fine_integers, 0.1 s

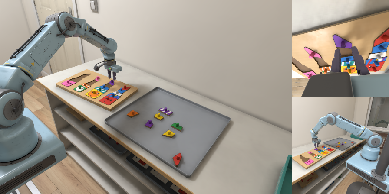R 673 223 66, 0 0 -100, 14 -99 0, 26. Base. Camera -6 -645 637, 64 54 -55, 66 -75 4
67253,22289,6579,-31314,-2218,3,2624,0,0,0

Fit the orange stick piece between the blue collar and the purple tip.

65925,18249,8137,-31395,350,23,2627,0,-10,-1
